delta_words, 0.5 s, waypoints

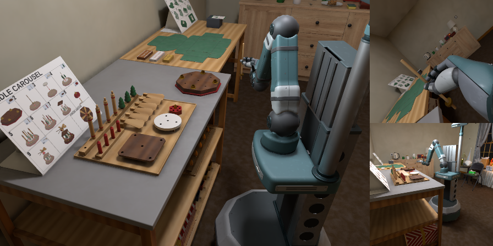R 311 610 1500, -63 0 77, 77 -8 63, 3, tips 15 37 125, 22 55 126, 5 54 125. Base. Camera 1486, 0 56 83, 100 1 0

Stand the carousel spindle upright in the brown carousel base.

R up 88 tipaway 0 close 3t502514495i499492497m500494497 B500500500
